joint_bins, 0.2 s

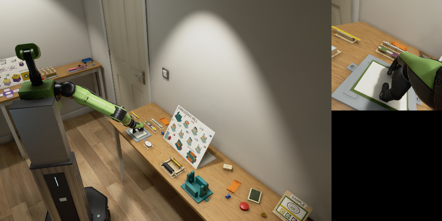R joints -41 58 85 -29 111, 264 -577 16, 19 7 -98, 47 -88 3, 14, tips 17 26 106, 18 67 107, 6 44 74, -10 40 67. Torso joints 818. Base. Camera -1473 -560 1390, 82 -12 -56, -16 -99 -2

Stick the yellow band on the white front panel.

143 125 134 105 115 42 128 126 127 128 128 127 128 128 126 128 128 126 128 128 128 128
